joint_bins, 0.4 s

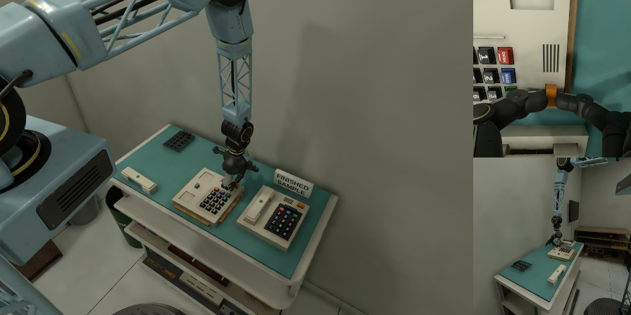R joints 20 75 1 99 1 5 -9, 621 -192 54, 3 0 -100, 98 -21 3, 7, tips 0 -17 158, 30 113 166, 0 13 160, -30 113 167. Torso joints 904. Base. Camera -98 -452 896, 69 25 -68, 37 -93 3

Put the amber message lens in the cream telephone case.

128 130 128 127 128 128 128 8 128 128 128 128 128 128 128 128 128 128 128 128 128 128 128 128
